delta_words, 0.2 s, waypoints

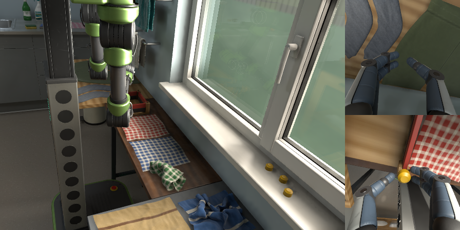R -239 732 1422, 3 100 -4, 69 -5 -72, 33, tips 0 -25 145, 12 24 146, -12 26 146. L -469 650 1885, 0 100 0, -56 0 83, 16, tips 0 17 146, 12 -15 146, -12 -15 146. Base. Camera 822, 5 48 88, 99 -10 0

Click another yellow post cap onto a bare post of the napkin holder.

R up 15 open 10t500494501i500506501m500504500 L right 0 close 1t500500499i500500500m500500500 B500500500
